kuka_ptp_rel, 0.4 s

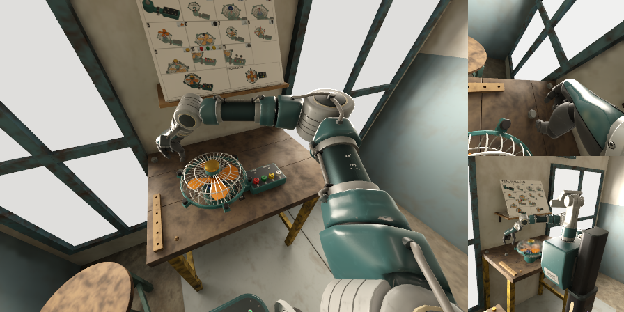R joints 99 32 -98 95 86 -51 15, 545 25 121, 8 -3 -100, 63 77 3, 25, tips 15 19 124, 15 75 126, 6 44 74, -10 40 66, -22 39 60. Torso joints 558. Base. Head -21 43. Camera 71 -31 494, 71 -26 -66, -36 -93 -2

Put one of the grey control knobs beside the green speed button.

PTP_REL {A1 -6.67, A2 -3.22, A3 -1.71, A4 -9.75, A5 3.78, A6 4.45, A7 -7.31}
GRIP(25.7)
SET_torso({t1 -2.8})
